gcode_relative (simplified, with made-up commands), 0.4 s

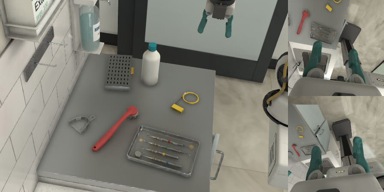R 463 35 456, 0 0 -100, 0 -100 0, 72. L 305 386 390, 0 0 -100, 5 -100 0, 60. Camera -632 381 982, 72 14 -68, 25 -97 6

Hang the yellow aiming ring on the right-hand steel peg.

T1 G91 G1 X0.5 Y0.4 Z0.0
T2 G91 G1 X18.0 Y20.7 Z-72.1 A0.0 B-0.2 C15.4 S45.0
